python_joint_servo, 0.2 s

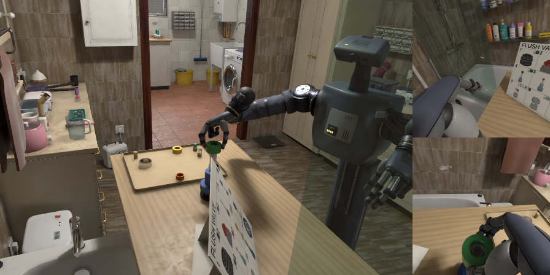R joints 63 42 -43 114 38 -101 96, 594 -211 221, 32 35 -88, 73 -68 0, 49, tips 16 14 124, 24 78 125, 6 78 125, -10 42 56, -22 41 51. L joints 87 81 -64 125 59 -73 83, 529 342 291, 41 -26 -88, -83 -51 -23, 96, tips 15 13 123, 24 -105 124, 6 -106 125, -10 -40 66, -21 -39 59. Torso joints 672. Base. Camera 1275 635 727, -55 -73 -40, -81 59 4
right.servo_j([1.097, 0.736, -0.744, 1.991, 0.664, -1.770, 1.675])
right.gripper.move(0.049)
right.move_thumb(0.016, 0.014, 0.124)
right.move_index(0.024, 0.078, 0.125)
right.move_middle(0.006, 0.078, 0.125)
right.move_ring(-0.010, 0.042, 0.056)
right.move_little(-0.022, 0.041, 0.051)
left.servo_j([1.516, 1.409, -1.120, 2.177, 1.035, -1.273, 1.445])
left.gripper.move(0.096)
left.move_thumb(0.015, 0.013, 0.123)
left.move_index(0.024, -0.105, 0.124)
left.move_middle(0.006, -0.106, 0.125)
left.move_ring(-0.010, -0.040, 0.066)
left.move_little(-0.021, -0.039, 0.059)
torso.move(0.672)
base.move(0.000, 0.000, 0.000)

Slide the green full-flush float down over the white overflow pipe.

right.servo_j([1.035, 0.762, -0.774, 2.009, 0.627, -1.707, 1.705])
right.gripper.move(0.034)
right.move_thumb(0.017, 0.035, 0.120)
right.move_index(0.023, 0.067, 0.123)
right.move_middle(0.006, 0.068, 0.123)
right.move_little(-0.021, 0.041, 0.051)
left.move_index(0.024, -0.105, 0.125)
left.move_ring(-0.010, -0.041, 0.065)
